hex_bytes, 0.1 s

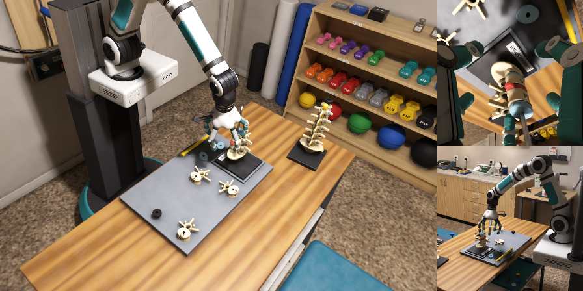R 88 751 859, 12 98 15, 63 -19 75, 110, tips 0 -63 147, 60 -19 147, 37 50 146, -38 51 146, -60 -19 146. Base. Camera 921, 6 68 73, 100 -8 0

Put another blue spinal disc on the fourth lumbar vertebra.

7E58048008008008004DE800800800800800800800800800800800800800800800800800800
